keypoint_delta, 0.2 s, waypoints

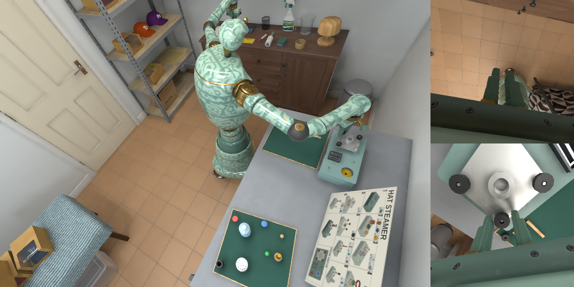R 501 963 643, 0 100 0, -89 0 -45, 31. L -1 839 1731, -1 100 0, 85 1 -53, 11. Base. Camera 1072, -16 81 56, 98 19 0

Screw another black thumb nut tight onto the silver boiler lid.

R500500500485501518516501482 L500500500 B500500500
